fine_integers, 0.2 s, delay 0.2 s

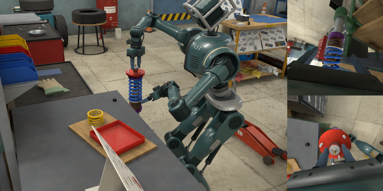R 414 -161 981, 1 -1 -100, -80 -60 0, 42. L 346 -78 804, 51 -63 -59, 78 63 0, 105. Base. Camera 680 1502 1602, -17 -88 -43, -98 18 2
41409,-16079,98132,28105,-13998,223,4163,34556,-7789,80385,9681,20309,-4937,10500,0,0,0

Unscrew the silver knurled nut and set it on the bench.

41465,-16153,97891,28120,-13955,229,2063,34553,-7791,80387,9665,20327,-4937,10500,-12,-20,1
